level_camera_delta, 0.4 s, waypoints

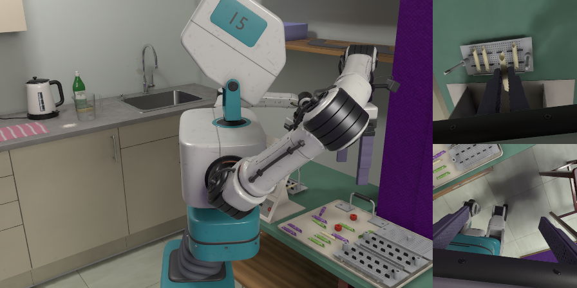R 312 415 968, 0 100 0, 6 0 -100, 128. L 303 678 1696, -12 98 17, 57 21 -79, 12. Base. Camera 821, -1 34 94, 100 2 0

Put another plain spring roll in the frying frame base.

R500500500 L493561510500500500499 B500500500
